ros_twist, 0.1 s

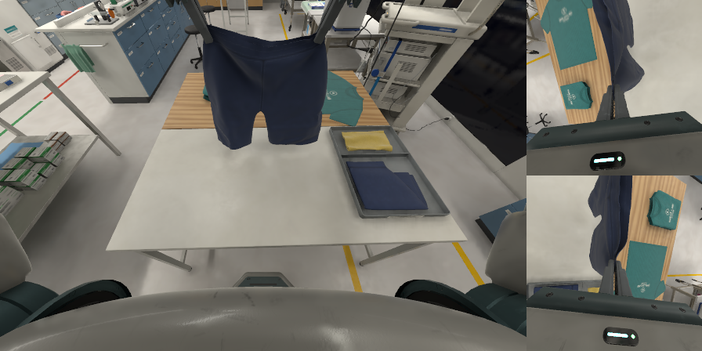R 770 -167 1347, 35 20 -91, 94 -1 35, 4. L 773 165 1346, 34 -21 -92, -94 1 -35, 4. Base. Head 0 54. Camera 130 0 1535, 58 0 -82, 0 -100 0

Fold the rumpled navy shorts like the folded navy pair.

right_twist: {linear: {x: 0.040, y: 0.001, z: -0.006}, angular: {x: -0.08, y: -0.15, z: -0.01}}
right_gripper: {position: 0.006}
left_twist: {linear: {x: 0.040, y: 0.007, z: -0.014}, angular: {x: 0.06, y: -0.16, z: 0.03}}
left_gripper: {position: 0.005}
cmd_vel: {linear: {x: 0.000, y: 0.000}, angular: {z: 0.00}}
head: {pan: 0.00, tilt: 0.00}
